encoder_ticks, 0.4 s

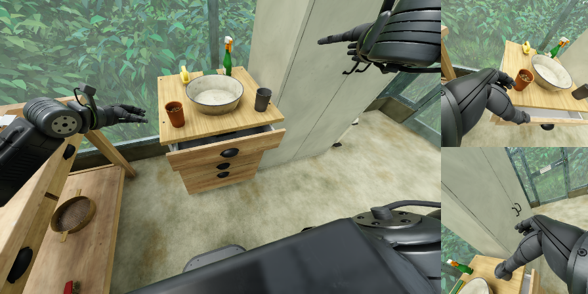R joints 24 121 -3 136 -123 72 -11, 452 -401 531, 92 7 -38, 4 -99 -9, 81, tips 13 -10 103, 18 89 104, 3 90 105, -11 90 102, -24 88 86. L joints 57 53 -49 111 68 -55 89, 564 120 332, 6 -84 -54, -94 -23 25, 64, tips 13 -1 105, 18 -77 106, 3 -78 105, -11 -79 102, -24 -81 89. Torso joints 750. Camera 125 -20 654, 60 -17 -78, -27 -96 0
2323,3424,2015,3600,649,2869,1920,81,13,-10,103,18,89,104,3,90,105,-11,90,102,-24,88,86,2694,2646,1494,3306,2827,1418,3066,64,13,-1,105,18,-77,106,3,-78,105,-11,-79,102,-24,-81,89,750

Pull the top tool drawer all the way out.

2323,3424,2016,3600,650,2868,1920,81,13,-10,103,18,89,104,3,90,105,-11,90,102,-24,88,86,2686,2555,1391,3369,2499,1345,3121,50,13,-12,105,18,-72,106,3,-74,105,-10,-72,102,-24,-73,92,751
